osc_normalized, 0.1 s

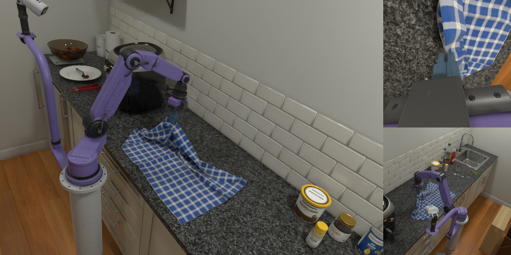R 455 74 152, -11 -2 -99, -94 -33 11, 4. Camera -245 -765 809, 60 60 -53, 77 -62 16

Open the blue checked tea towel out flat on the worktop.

[0.139, 0.049, -0.023, -0.004, 0.014, -0.043, 1.00]
